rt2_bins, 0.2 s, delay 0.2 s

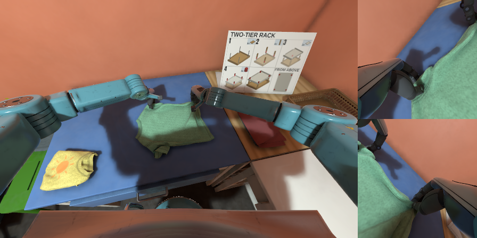R 633 -82 804, 23 8 -97, 93 29 24, 0, tips 14 44 122, 21 52 125, 4 53 125. L 602 141 794, -11 0 -99, -99 0 11, 8, tips 16 -39 121, 21 -59 123, 4 -64 124. Base. Head 0 55. Camera 155 0 1315, 57 0 -82, 0 -100 0

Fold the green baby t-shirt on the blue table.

0 128 128 128 128 128 128 255 128 128 128 128 128 128 128 128 128 128 129 127 128 128 128 255 128 131 130 128 128 129 128 128 128 128 128 128 128 128
